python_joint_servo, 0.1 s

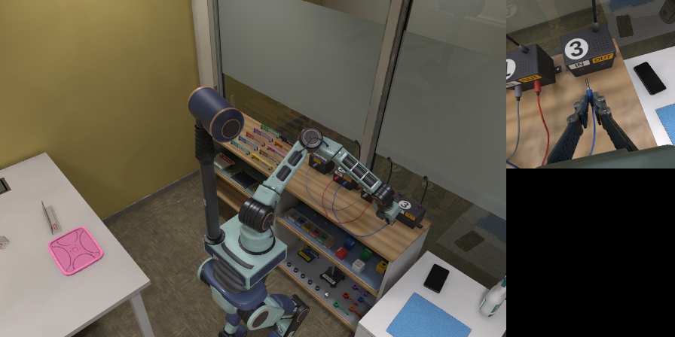R joints -9 57 -65 103 -87 -59 -93, 570 -291 65, 49 -2 -87, -3 -100 0, 13. Torso joints 257. Base. Camera -691 -746 1351, 53 56 -63, 72 -69 -1
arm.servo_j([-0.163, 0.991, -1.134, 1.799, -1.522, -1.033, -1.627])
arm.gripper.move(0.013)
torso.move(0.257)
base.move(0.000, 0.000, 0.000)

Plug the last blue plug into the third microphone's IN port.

arm.servo_j([-0.153, 1.008, -1.118, 1.768, -1.519, -1.031, -1.624])
arm.gripper.move(0.000)
